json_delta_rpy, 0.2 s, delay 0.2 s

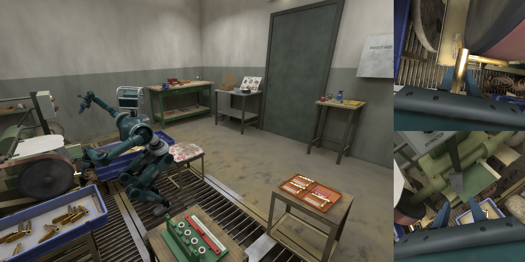R 370 -542 995, 57 -26 -78, -42 -91 0, 44. L 501 -84 587, 46 -8 -89, -6 -100 6, 27. Base. Camera 466 1546 1437, -54 -76 -36, -81 59 -4

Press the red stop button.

{"left": {"grip": 0.00}}
